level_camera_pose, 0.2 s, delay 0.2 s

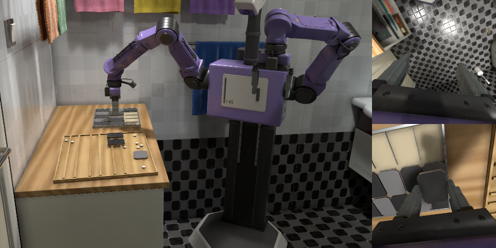R -323 524 1681, 0 100 0, 20 0 -98, 52. L 279 279 1148, 0 100 0, 92 0 -39, 94. Base. Camera 597, 1 33 95, 100 -3 0
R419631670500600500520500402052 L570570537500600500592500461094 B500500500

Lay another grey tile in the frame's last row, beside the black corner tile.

R427632700500600500519500402044
